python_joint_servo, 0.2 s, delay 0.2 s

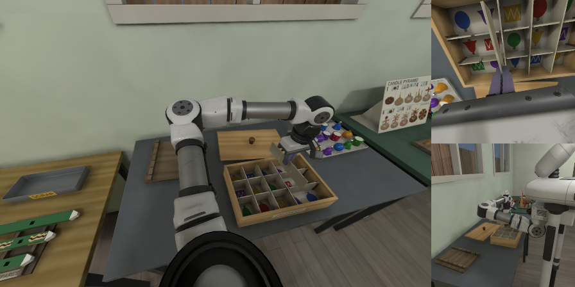R joints -24 104 84 111 75 91 71, 623 -243 144, 0 2 -100, -37 93 1, 2. Torso joints 627. Base. Camera 252 6 582, 71 6 -70, 8 -100 0
arm.servo_j([-0.425, 1.807, 1.468, 1.937, 1.313, 1.596, 1.240])
arm.gripper.move(0.002)
torso.move(0.627)
base.move(0.000, 0.000, 0.000)

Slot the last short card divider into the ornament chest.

arm.servo_j([-0.243, 1.795, 1.506, 1.848, 1.338, 1.578, 1.252])
arm.gripper.move(0.000)
